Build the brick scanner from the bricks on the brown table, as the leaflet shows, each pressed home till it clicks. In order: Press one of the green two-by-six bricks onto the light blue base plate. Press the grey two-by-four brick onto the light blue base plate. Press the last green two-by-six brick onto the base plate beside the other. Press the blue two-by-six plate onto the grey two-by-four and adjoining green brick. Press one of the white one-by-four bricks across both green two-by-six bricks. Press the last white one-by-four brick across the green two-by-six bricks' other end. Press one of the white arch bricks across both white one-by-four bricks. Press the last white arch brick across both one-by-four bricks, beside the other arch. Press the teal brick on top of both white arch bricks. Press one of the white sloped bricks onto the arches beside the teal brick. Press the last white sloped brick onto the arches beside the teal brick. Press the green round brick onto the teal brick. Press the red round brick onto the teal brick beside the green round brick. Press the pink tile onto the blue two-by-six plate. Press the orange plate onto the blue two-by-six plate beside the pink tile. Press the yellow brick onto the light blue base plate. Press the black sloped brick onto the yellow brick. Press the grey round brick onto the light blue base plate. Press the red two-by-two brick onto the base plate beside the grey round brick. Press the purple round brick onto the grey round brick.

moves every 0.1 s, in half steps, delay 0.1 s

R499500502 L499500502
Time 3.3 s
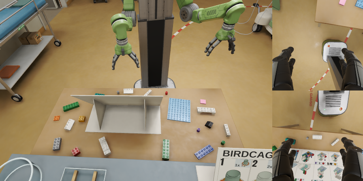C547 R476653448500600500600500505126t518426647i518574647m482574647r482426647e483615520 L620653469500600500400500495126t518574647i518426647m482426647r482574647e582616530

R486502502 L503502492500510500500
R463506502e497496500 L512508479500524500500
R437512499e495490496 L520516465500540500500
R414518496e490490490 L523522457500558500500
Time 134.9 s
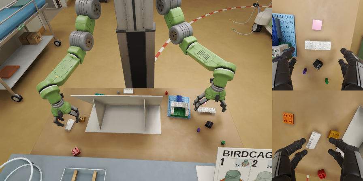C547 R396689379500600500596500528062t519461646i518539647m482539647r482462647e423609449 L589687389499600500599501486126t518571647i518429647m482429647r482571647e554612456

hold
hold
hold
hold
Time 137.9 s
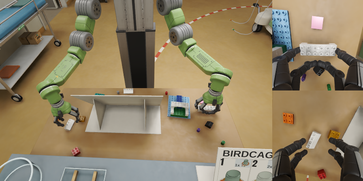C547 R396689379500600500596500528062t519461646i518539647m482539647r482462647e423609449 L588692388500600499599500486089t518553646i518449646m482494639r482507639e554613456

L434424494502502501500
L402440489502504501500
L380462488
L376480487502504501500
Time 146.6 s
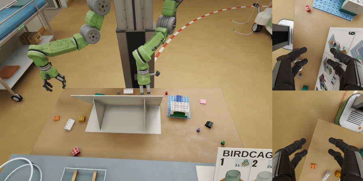C547 R362679440500600499596500527062t519461646i518539647m482539647r482462647e426617482 L499680418502600500502500400063t518541647i518462647m482463647r482537647e539613485

R468504557 L365508511500540503500
R481510534 L365508511500516503500
R493508515 L366510509
L366510509
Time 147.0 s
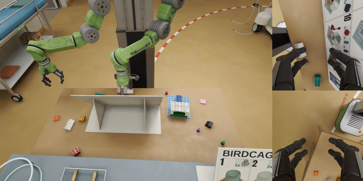C547 R356680450500600500596500528062t519461646i518539647m482539647r482462647e425617484 L471682420501600500477500403062t518539647i518461647m482461647r482538647e528613475

L365508511
L366506512
L368508516
L377508521
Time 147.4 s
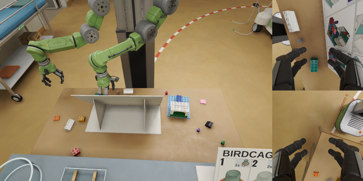C547 R356681450500600500596500528062t519461646i518539647m482539647r482462647e425617484 L444685423501600500477501403062t518539647i518461647m482461647r482538647e509610465

L410508531
L448508538
R503498502 L484516533
L503518522
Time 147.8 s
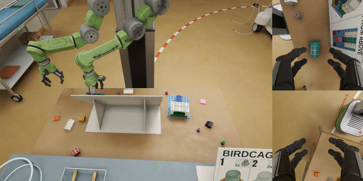C547 R355681450500600500596500528062t519461646i518539647m482539647r482462647e425617484 L427687429501600500477500403062t518539647i518461647m482461647r482538647e494603462

L509514512
R502498501
hold
hold
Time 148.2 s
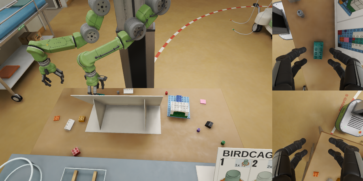C547 R356681450500600500596500528062t519461646i518539647m482539647r482462647e425617484 L428690431500600500477500403062t518539647i518461647m482461647r482538647e494605463

L504520501499502502500t500495500i500505500m500505500r500495500
L508540503
L508544503500502500500t500495500i500505500m500505500r500495500
L502532501t500495500i500505500m500505500r500495500
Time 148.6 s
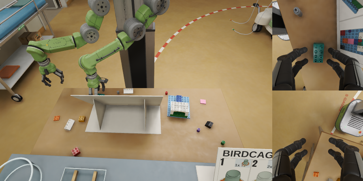C547 R356681450500600500596500528062t519461646i518539647m482539647r482462647e425617484 L428695431500600500476500403054t518535647i518465647m482465647r482535647e494605463

L502518501t500495500i500505500m500505500r500495500
Lt500495500i500505500m500505500r500495500
Lt500495500i500505500m500505500r500495500
Lt500495500i500505500m500505500r500494500
